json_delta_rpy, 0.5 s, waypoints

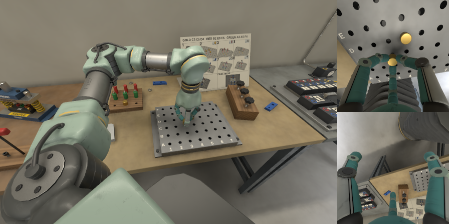R 417 -174 284, 0 0 -100, 0 100 0, 142, tips 0 -82 147, 71 41 147, -71 41 147. L 424 253 66, 0 0 -100, 91 -41 0, 19, tips 0 16 145, 15 -9 146, -16 -9 146. Base. Head 41 43. Camera 88 55 469, 55 48 -68, 66 -75 0

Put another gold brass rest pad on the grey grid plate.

{"right": {"position": {"x": -0.1, "y": 0.0, "z": 0.1}, "rotation": {"roll": 0.0, "pitch": -0.1, "yaw": 0.0}}, "left": {"position": {"x": 0.1, "y": 0.5, "z": -12.6}, "grip": 0.02, "thumb": {"thumb_x": 0.0, "thumb_y": -7.0, "thumb_z": -3.0}, "index": {"index_x": -14.0, "index_y": 4.0, "index_z": -6.0}, "middle": {"middle_x": 16.0, "middle_y": 6.0, "middle_z": -7.0}}}
